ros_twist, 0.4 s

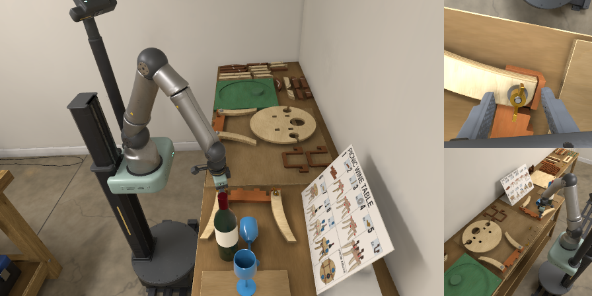R 394 -154 57, 1 10 -100, -27 96 9, 53. Base. Camera 501 -976 929, -8 78 -62, 100 4 -8

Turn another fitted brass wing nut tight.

twist: {linear: {x: 0.000, y: 0.000, z: 0.000}, angular: {x: -0.01, y: -0.21, z: 2.12}}
gripper: {position: 0.053}
cmd_vel: {linear: {x: 0.000, y: 0.000}, angular: {z: 0.000}}
